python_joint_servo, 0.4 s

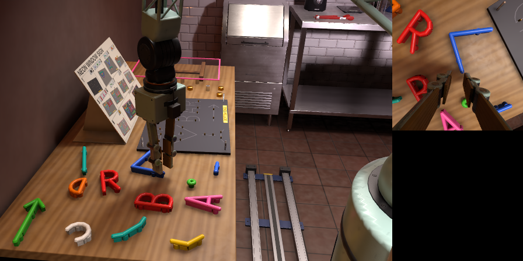R joints -2 57 114 -1 9 -8, 719 23 66, 0 0 -100, 19 -98 0, 30. Torso joints 319. Base. Camera -88 520 694, 70 -53 -48, -60 -80 2
arm.servo_j([-0.035, 0.996, 1.986, -0.019, 0.160, -0.140])
arm.gripper.move(0.030)
torso.move(0.319)
base.move(0.000, 0.000, 0.000)

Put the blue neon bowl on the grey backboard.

arm.servo_j([-0.039, 0.965, 1.931, -0.014, 0.243, 0.202])
